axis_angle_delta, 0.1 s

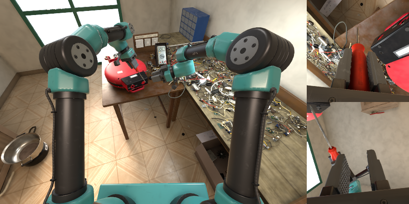R 656 -13 274, 8 92 -38, -100 9 0, 29. L 744 112 297, -4 -44 -90, 54 75 -39, 21. Camera 48 -1 739, 66 -1 -75, -1 -100 0

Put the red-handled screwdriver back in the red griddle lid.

right position: 1.1 2.1 -0.6; rotation: 0.52 -0.09 -0.85 0.1
left position: -2.2 1.3 -0.5; rotation: -0.57 0.55 0.61 15.6; gripper: 0.0
